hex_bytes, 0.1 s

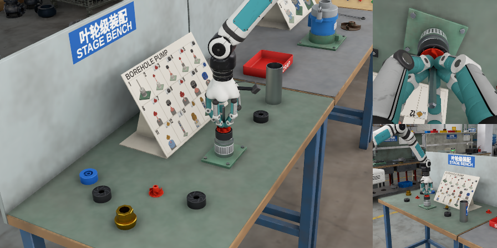R 76 825 1474, 0 100 0, -92 0 -40, 9, tips 0 -15 146, 11 -4 147, 6 8 146, -8 10 147, -15 -6 147. Base. Camera 951, -2 49 87, 100 5 0

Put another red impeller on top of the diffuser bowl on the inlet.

8077FE7F5800800800F9A80077184B8C17C188086688986A79589286774D7C686A800800800
